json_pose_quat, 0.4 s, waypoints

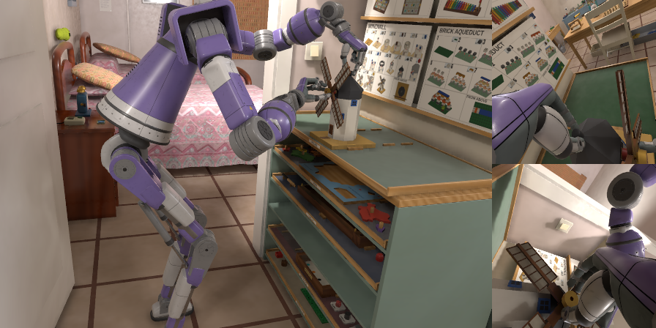R 526 -60 1002, 100 -1 1, 0 90 43, 32, tips 15 23 125, 24 70 126, 7 70 126, -10 40 66. L 617 -65 1072, 0 0 -100, -63 78 0, 4, tips 15 -31 124, 16 -57 126, 7 -45 62, -10 -43 56. Base. Camera -168 -1327 1235, 29 89 -35, 96 -29 5
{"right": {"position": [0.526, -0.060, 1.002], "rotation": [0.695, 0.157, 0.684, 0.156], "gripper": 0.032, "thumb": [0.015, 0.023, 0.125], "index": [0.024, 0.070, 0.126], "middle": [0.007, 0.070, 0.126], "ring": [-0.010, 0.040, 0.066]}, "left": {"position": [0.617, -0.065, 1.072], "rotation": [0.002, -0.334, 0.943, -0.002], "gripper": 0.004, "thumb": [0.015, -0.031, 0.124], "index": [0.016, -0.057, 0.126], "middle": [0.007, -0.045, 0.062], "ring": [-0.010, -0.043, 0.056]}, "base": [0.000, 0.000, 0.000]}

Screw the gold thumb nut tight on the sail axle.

{"right": {"position": [0.529, -0.061, 1.000], "rotation": [0.707, 0.086, 0.697, 0.079], "ring": [-0.010, 0.041, 0.066]}, "left": {"position": [0.617, -0.065, 1.069], "rotation": [0.001, -0.334, 0.943, 0.000], "gripper": 0.000, "thumb": [0.016, -0.043, 0.121], "index": [0.018, -0.044, 0.122], "middle": [0.006, -0.044, 0.063]}}
